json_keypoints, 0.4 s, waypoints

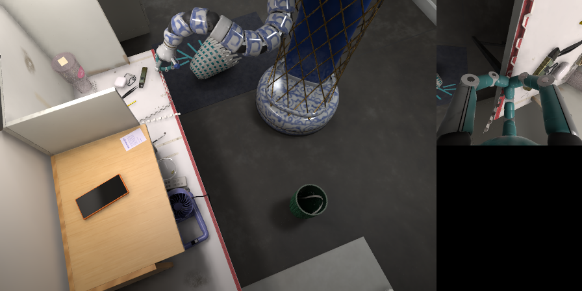R 565 -647 757, 37 -37 -85, 38 -78 50, 0, tips 0 -9 133, 5 3 132, -7 4 131. Camera 1192 -3 1821, -33 -19 -92, -41 91 -4
{"arm": {"points": [519.6, -602.7, 859.5, 560.9, -639.1, 752.3, 568.4, -654.7, 762.4], "thumb": [0.0, -8.7, 132.7], "index": [5.1, 3.2, 131.9], "middle": [-6.8, 4.1, 131.5]}}

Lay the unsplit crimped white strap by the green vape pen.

{"arm": {"points": [519.0, -605.7, 859.1, 560.4, -642.7, 752.2, 568.2, -658.0, 762.4], "thumb": [0.0, -5.4, 130.5], "index": [1.2, 0.9, 129.1], "middle": [-3.3, 2.0, 128.8]}}
